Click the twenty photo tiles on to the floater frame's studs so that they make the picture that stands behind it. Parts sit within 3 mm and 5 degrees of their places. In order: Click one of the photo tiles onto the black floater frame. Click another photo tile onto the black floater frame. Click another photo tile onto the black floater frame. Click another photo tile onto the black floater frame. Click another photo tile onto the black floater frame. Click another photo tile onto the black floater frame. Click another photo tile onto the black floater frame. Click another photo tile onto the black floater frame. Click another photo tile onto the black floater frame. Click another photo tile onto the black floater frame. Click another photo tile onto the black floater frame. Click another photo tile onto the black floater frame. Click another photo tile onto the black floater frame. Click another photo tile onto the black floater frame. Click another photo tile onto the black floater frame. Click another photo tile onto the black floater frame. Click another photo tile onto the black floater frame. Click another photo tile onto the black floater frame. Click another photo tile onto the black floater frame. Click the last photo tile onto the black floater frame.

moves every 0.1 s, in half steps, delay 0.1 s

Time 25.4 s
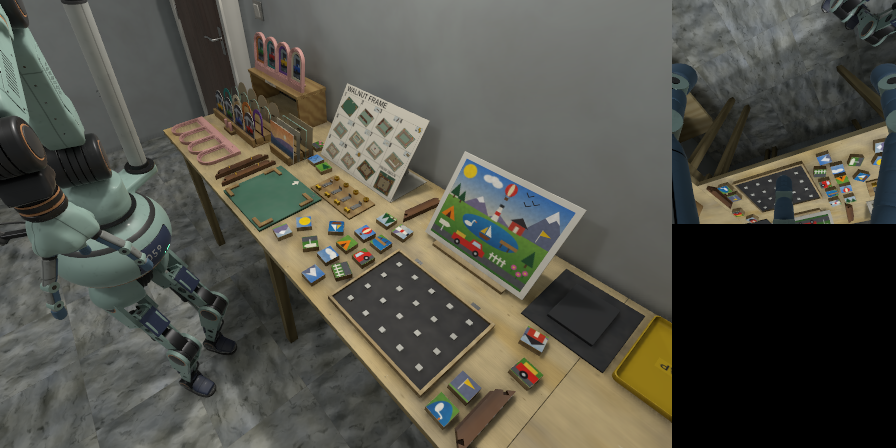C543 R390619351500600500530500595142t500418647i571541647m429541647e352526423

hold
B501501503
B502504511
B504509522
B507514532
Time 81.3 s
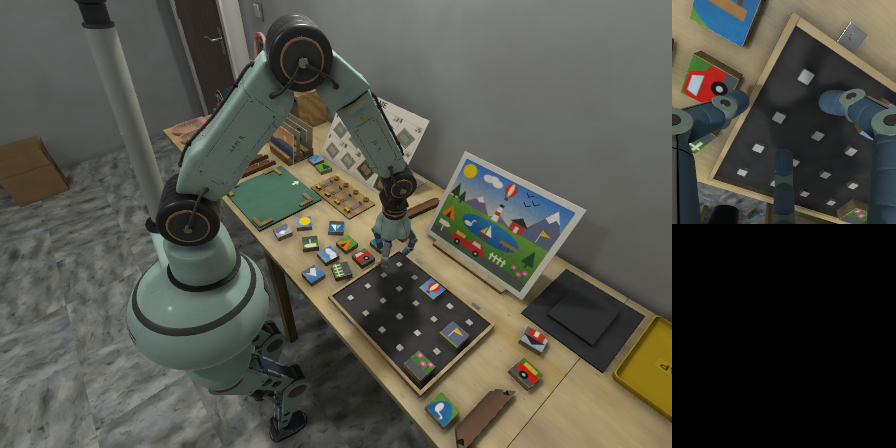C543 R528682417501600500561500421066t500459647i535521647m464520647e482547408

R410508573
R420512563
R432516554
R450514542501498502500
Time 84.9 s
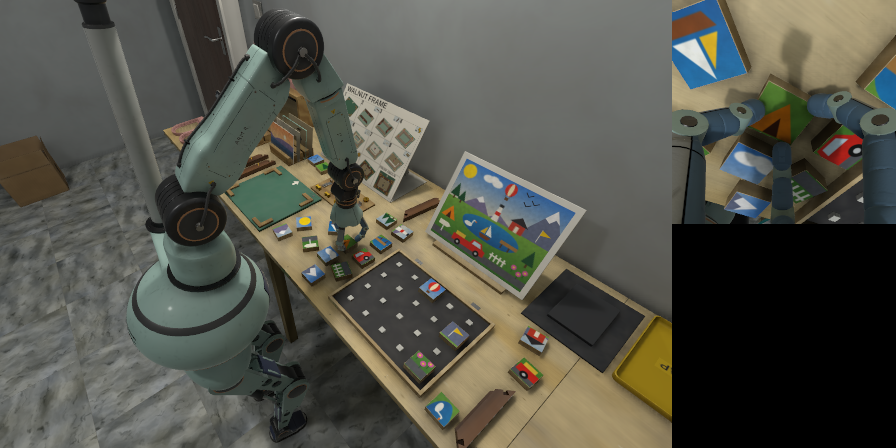C543 R501694439500600500562500422043t500473646i528514646m472514646e477549424

R498482501
R497474499
R500468500
R502472499
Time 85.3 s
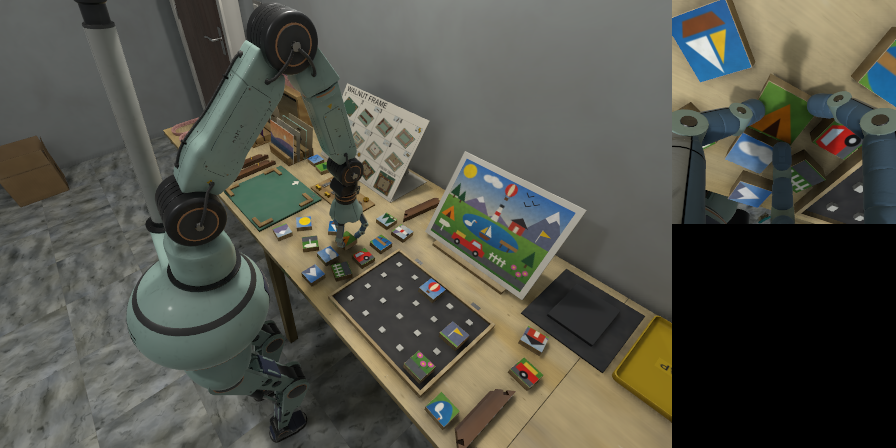C543 R501689439500600500562500422043t500473646i528514646m472514646e474547423

R500480500
R500488500
R501494502
hold
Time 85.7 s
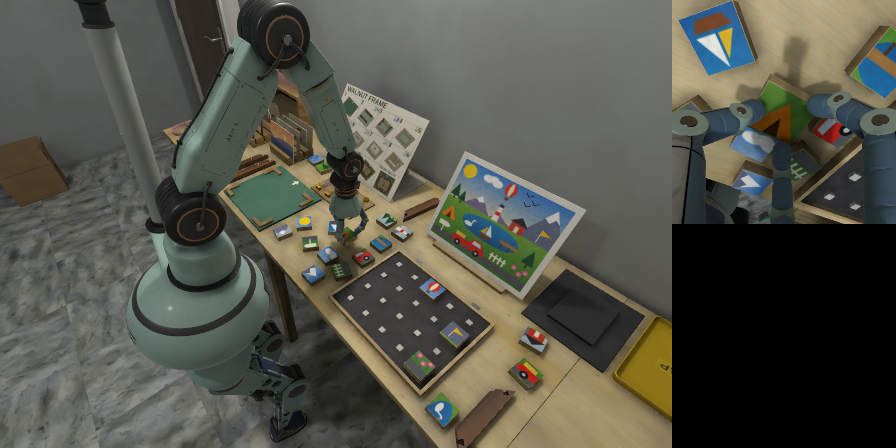C543 R501685439500600500562500422043t500473646i528514646m472514646e471543421

hold
hold
R506494481
R514486459499502498500
R522484434
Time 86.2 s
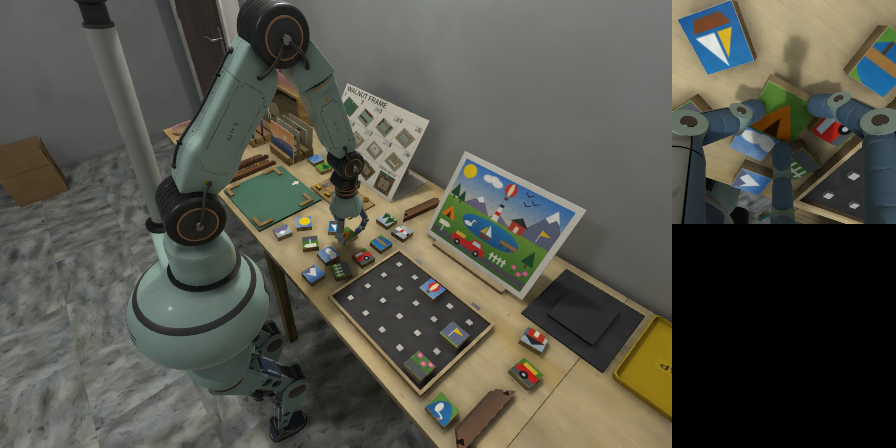C543 R502685438500600500562500422043t500473646i528514646m472514646e471543420

R528486417
R535492400
R538498392498502501500
R534508398
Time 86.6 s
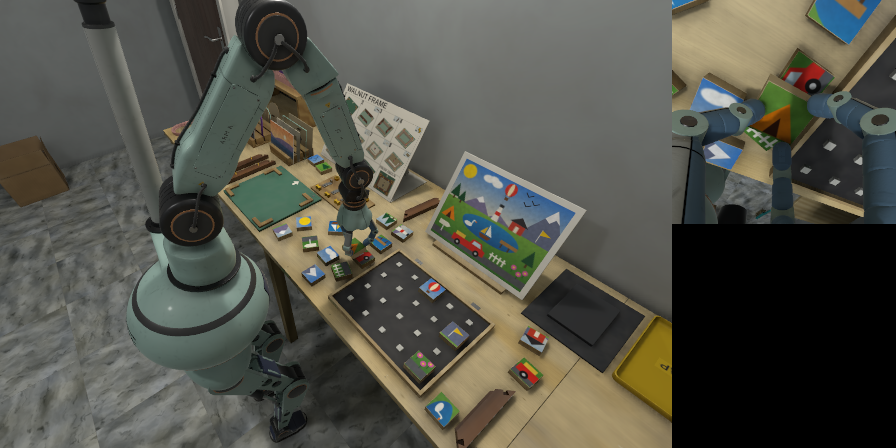C543 R507682421500600500562500421043t500473646i528514646m472514646e472540410

R531516413
R523518436
R517516455
R509510475
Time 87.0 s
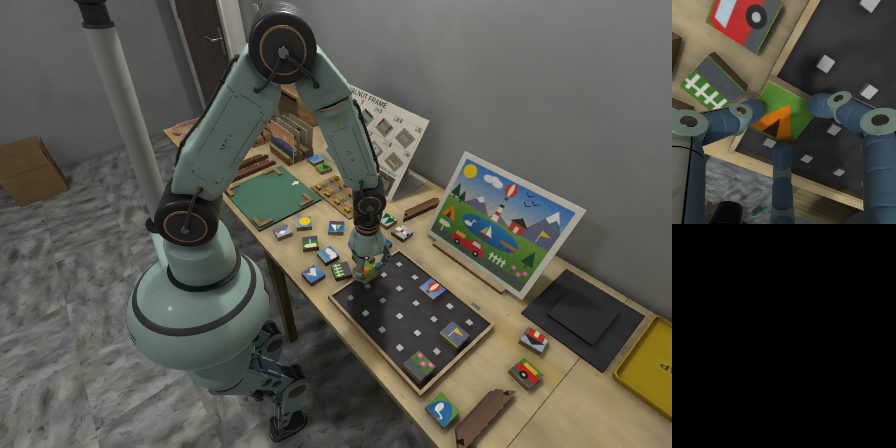C543 R514684402500600500561500421043t500473646i528514646m472514646e478543401

R505506488
hold
hold
hold
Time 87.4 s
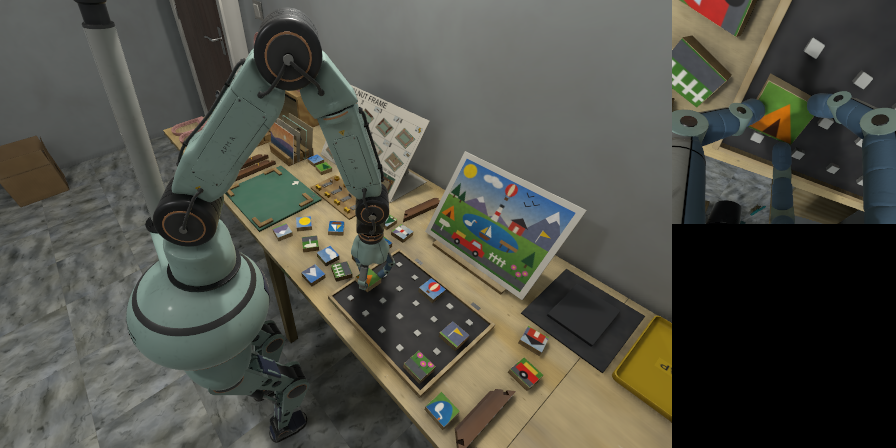C543 R515686398500600500561500421043t500473646i528514646m472514646e480544399

R497510499
R497518499500502500500
R499518498
R500512500
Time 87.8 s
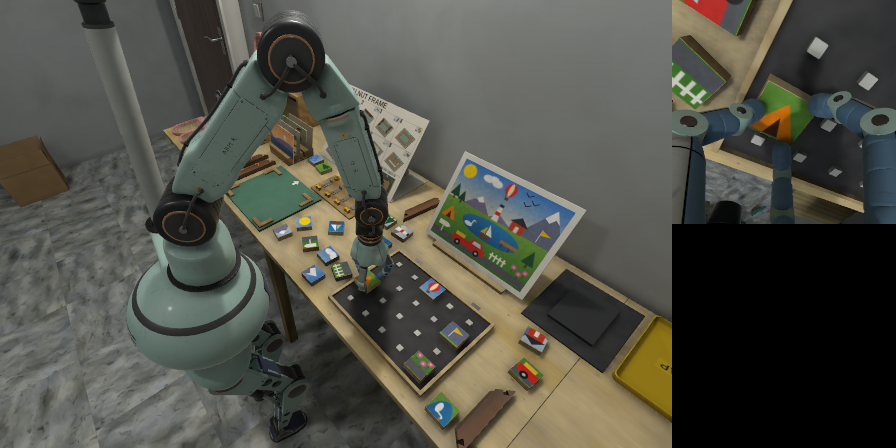C543 R514688398500600500560500420043t500473646i528514646m472514646e482545399

R500512500
R500512500
R500516500
R500518500
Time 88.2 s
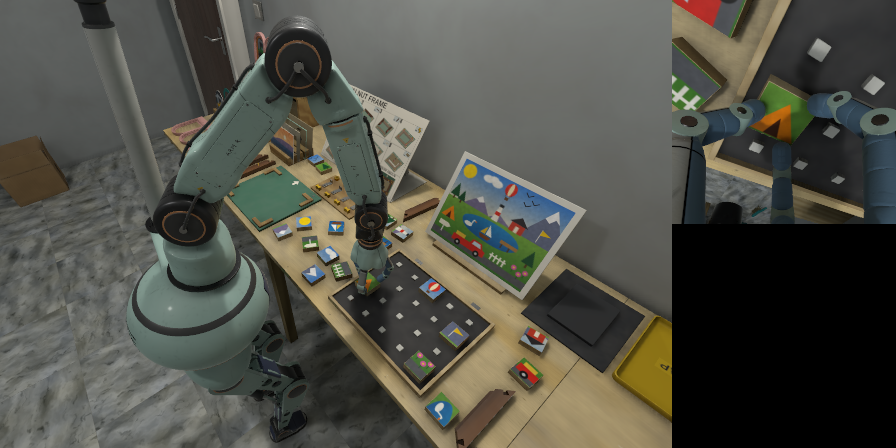C543 R515691398500600500560500420043t500474645i528514646m472513646e484547399

R500520500
R500524500
hold
hold
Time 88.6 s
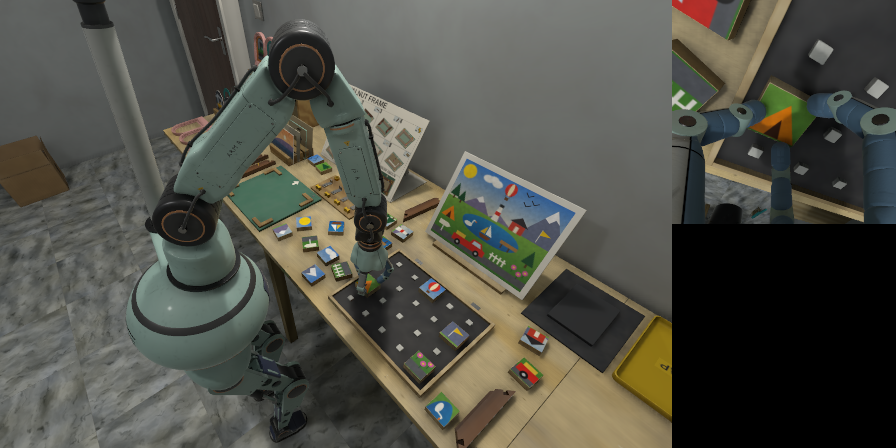C543 R515692398500600500560500420042t500475644i528514646m472512646e485548400

R500512500
R499502498
R499496498
R500492500
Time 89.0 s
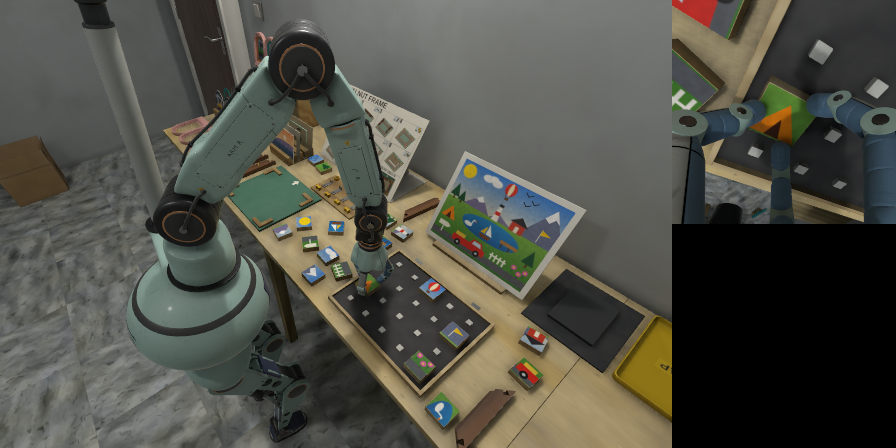C543 R515692398500600500560500420042t500474645i528513646m472512646e485548400

R500492500
hold
hold
Rt500503500i492497498m509498498
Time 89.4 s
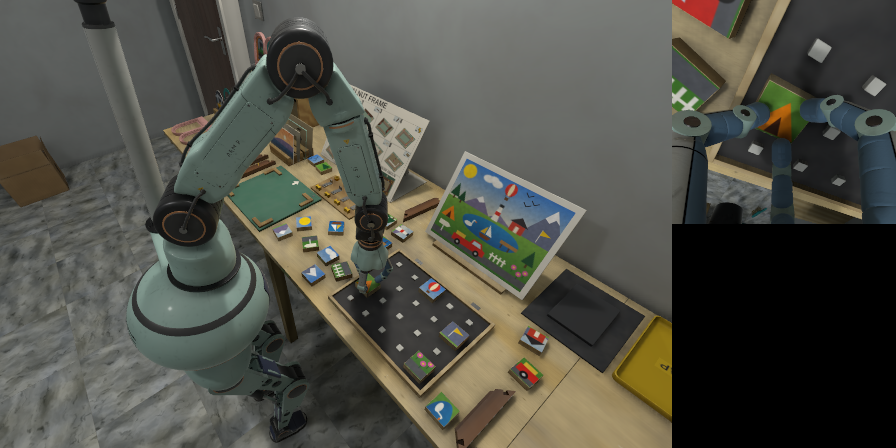C543 R515691398500600500560500420028t500478644i520510643m480510644e484548399

Rt500504500i495498499m505498499
Rt500495503i506504504m494504504
Rt500493503
hold
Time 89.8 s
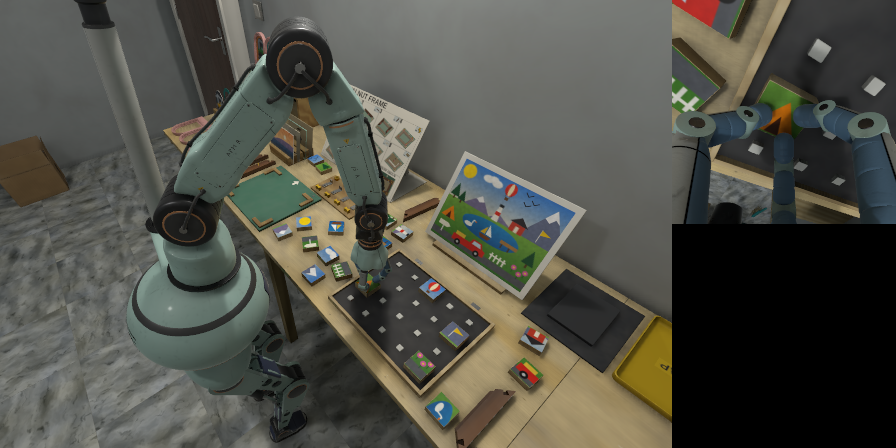C543 R515691398500600500560500420025t500478645i518510644m483510645e484547400

Rt500495500i505503501m495503501
R500498500t500487500i512507500m488507500
hold
R500498500i509505500
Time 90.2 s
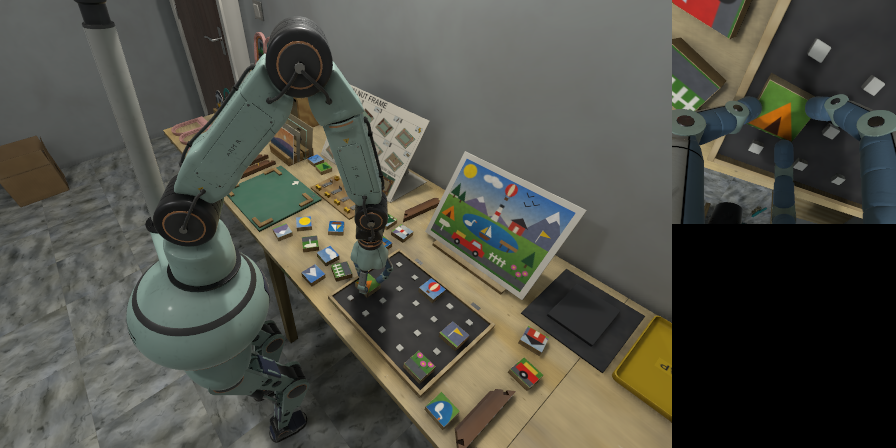C543 R515691398500600500560500420048t500467647i528516646m473516647e484547400

hold
R500504500m498501500
R500508500t500504500i497499500m503498500
R500506500t500512500i490494500m510494500
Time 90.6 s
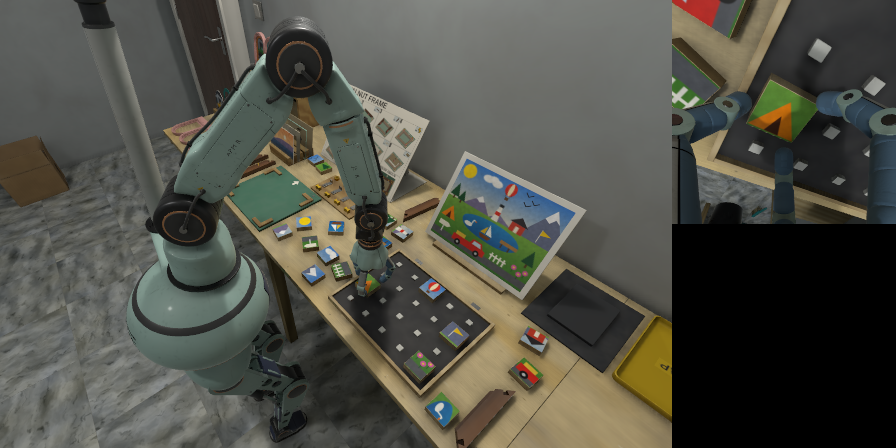C543 R515691398500600500560500420061t500462647i533519646m467519646e484547400

R500504500
Rt500503499i496498499m504498499
Rt500504498i492496497m508496497
Rt500506497i488494495m512494495
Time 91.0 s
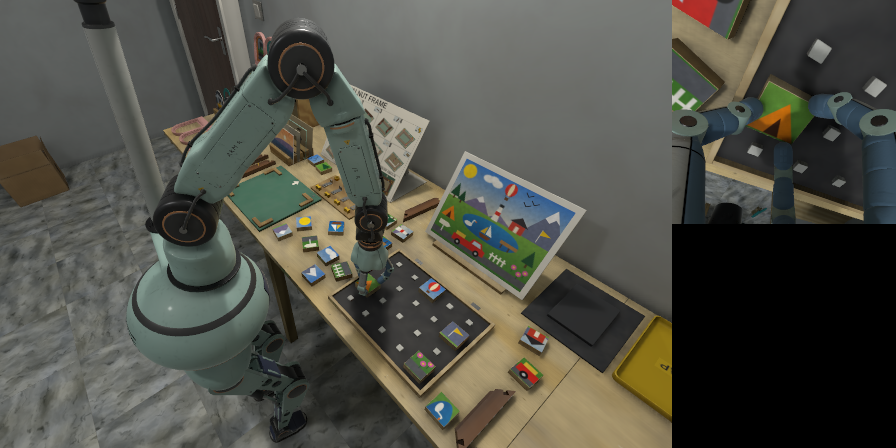C543 R515692398500600500560500420046t500471646i528515647m472515647e484548400

hold
hold
Rt500504499
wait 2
R499498503
R499496503
R499504503
R499512503
R498518501
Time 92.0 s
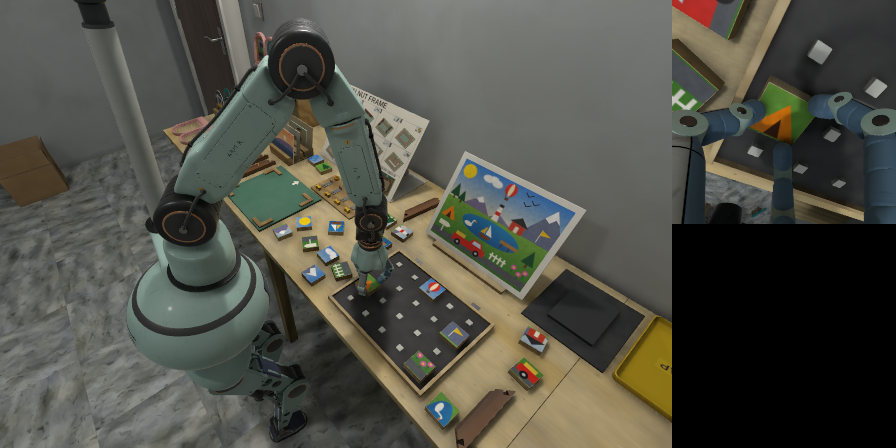C543 R515692398500600500560500420043t500474645i528515646m472515646e485548400

R500522500
R500524500
R500522500
R500512500
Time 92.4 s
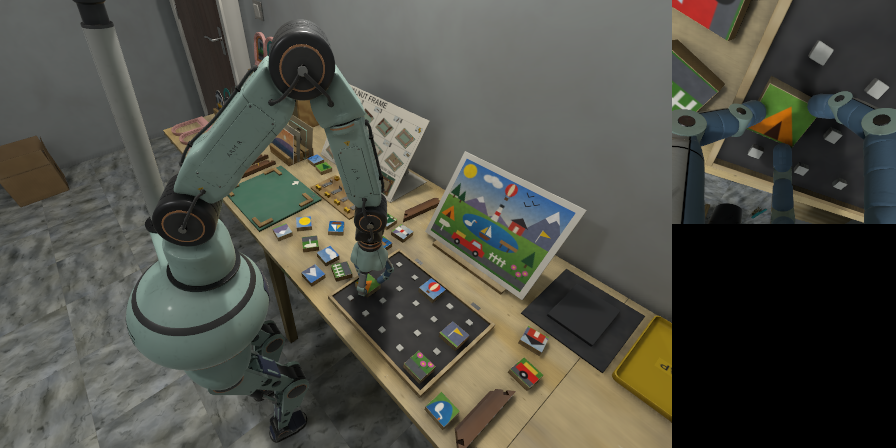C543 R515692398500600500560500420043t500475644i528514646m472515646e485548400

R500502500
R500496500
R500492500
hold
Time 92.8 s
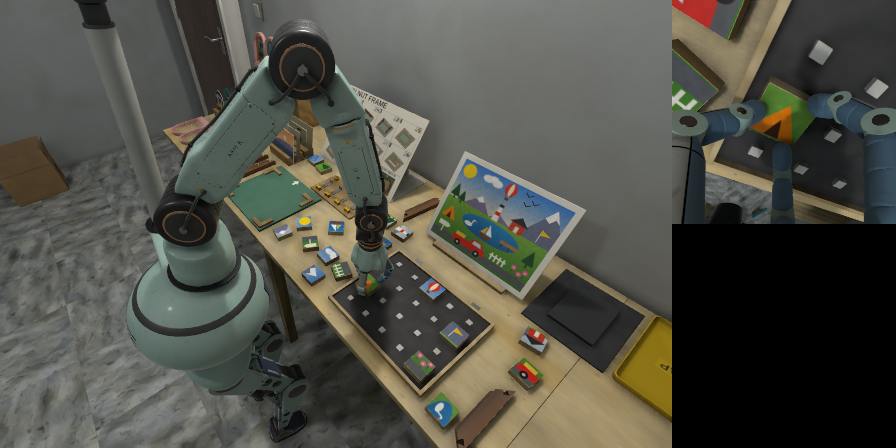C543 R515692398500600500560500420043t500474645i528514646m472514646e485548400

hold
hold
hold
Ri489497497
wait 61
Rt500499500m511497497
R498496501t500494501i495500498m506500498
Rt500486502i503505500m498505500
